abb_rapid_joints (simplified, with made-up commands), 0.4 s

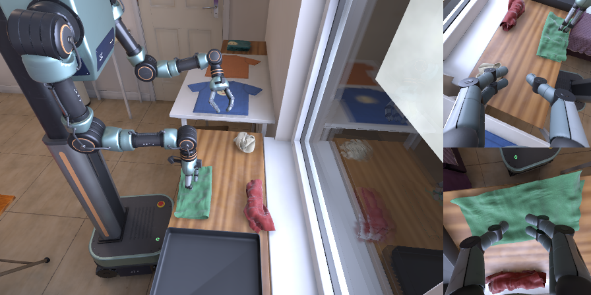R joints -9 -8 98 -7 -89 -77, 371 -187 67, 0 2 -100, 24 97 2, 28, tips 0 -23 146, 12 22 147, -12 22 147. L joints 16 5 86 45 -93 14, 529 125 210, 10 -64 -77, -99 -16 0, 30, tips 0 24 146, 12 -23 147, -12 -23 147. Torso joints 826. Base. Camera 416 -863 846, 8 75 -66, 99 -10 1
T_ROB_R: MoveAbsJ [-8.6,-8.2,97.6,-6.9,-88.8,-77.3], v10, fine, tool0;
T_ROB_R: g_MoveTo 27.5;
T_ROB_R: Set_thumb [0.0,-22.9,145.8];
T_ROB_R: Set_index [11.5,21.6,146.6];
T_ROB_R: Set_middle [-11.5,21.8,147.0];
T_ROB_L: MoveAbsJ [15.8,5.2,85.9,44.5,-93.2,14.3], v10, fine, tool0;
T_ROB_L: g_MoveTo 30.1;
T_ROB_L: Set_thumb [0.0,24.1,145.7];
T_ROB_L: Set_index [11.5,-23.1,146.7];
T_ROB_L: Set_middle [-11.5,-22.9,146.8];
Set_torso [826.4];
Set_base [0.0,0.0,0.0];

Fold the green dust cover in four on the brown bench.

T_ROB_R: MoveAbsJ [-8.7,-7.6,97.7,-6.1,-88.7,-77.3], v300, fine, tool0;
T_ROB_R: g_MoveTo 28.0;
T_ROB_R: Set_thumb [0.0,-23.0,145.7];
T_ROB_R: Set_index [11.5,22.5,146.6];
T_ROB_R: Set_middle [-11.5,21.9,146.9];
T_ROB_L: MoveAbsJ [15.7,4.6,86.3,43.8,-93.3,14.4], v400, fine, tool0;
T_ROB_L: g_MoveTo 30.2;
T_ROB_L: Set_thumb [0.0,24.2,145.7];
T_ROB_L: Set_index [11.5,-23.3,146.7];
T_ROB_L: Set_middle [-11.5,-23.0,146.8];
Set_base [5.5,74.2,5.7];
